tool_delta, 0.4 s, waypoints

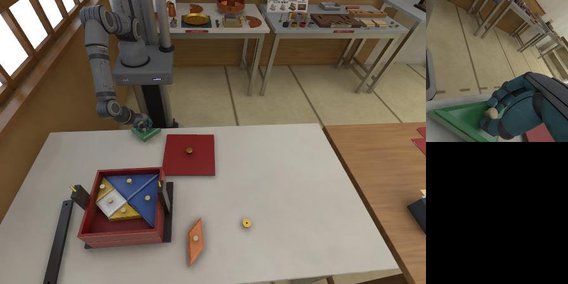R -285 712 657, 0 100 0, 74 0 67, 17, tips 13 24 104, 20 54 105, 5 52 105. Base. Camera 754, 3 77 64, 100 -4 0

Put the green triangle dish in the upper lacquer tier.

R500500500500500500490t500503500i500493500m500495500 B500500500
